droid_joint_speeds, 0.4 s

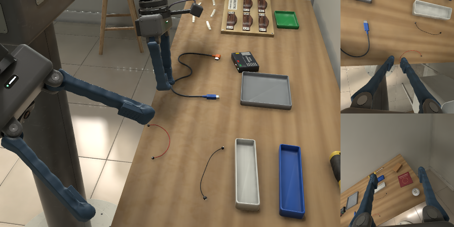R joints 131 0 109 139 -26 -108 95, 417 -516 288, 85 -7 -52, -25 -92 -29, 124. L joints 71 18 -82 124 -154 111 64, 377 -59 102, 19 -22 -96, -7 -97 21, 20. Camera 545 -831 607, -16 78 -60, 98 20 0

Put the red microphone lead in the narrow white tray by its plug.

[0.00, 0.00, 0.00, 0.00, 0.00, 0.00, 0.00, 0.00, 0.28, -0.48, -0.49, -0.33, 0.11, 0.03, 0.91, 0.84]
